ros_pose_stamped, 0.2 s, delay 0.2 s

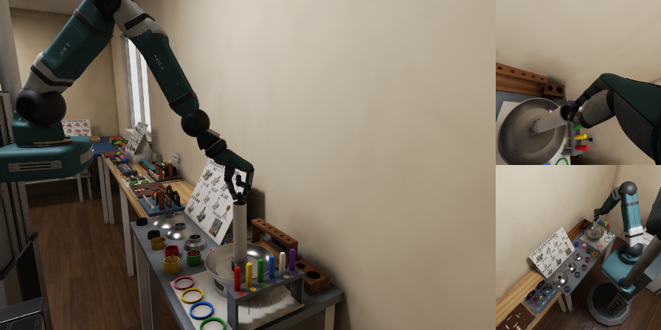R 564 -196 296, 1 -1 -100, 93 -38 2, 2, tips 15 32 124, 16 55 126, 7 45 63. Base. Camera 325 -962 564, 31 92 -22, 95 -32 0
pose: {position: {x: 0.5638, y: -0.1956, z: 0.2961}, orientation: {x: 0.830, y: 0.557, z: 0.002, w: 0.010}}
gripper: {position: 0.0024}
thumb: {thumb_x: 0.0151, thumb_y: 0.0324, thumb_z: 0.1242}
index: {index_x: 0.0161, index_y: 0.0549, index_z: 0.1259}
middle: {middle_x: 0.0068, middle_y: 0.0448, middle_z: 0.0630}
base: {forward: 0.0000, left: 0.0000, turn_left: 0.000}

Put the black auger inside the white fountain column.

pose: {position: {x: 0.5637, y: -0.1954, z: 0.2949}, orientation: {x: 0.830, y: 0.557, z: 0.002, w: 0.009}}
gripper: {position: 0.0327}
thumb: {thumb_x: 0.0149, thumb_y: 0.0075, thumb_z: 0.1242}
index: {index_x: 0.0150, index_y: 0.0812, index_z: 0.1257}
middle: {middle_x: 0.0068, middle_y: 0.0448, middle_z: 0.0670}
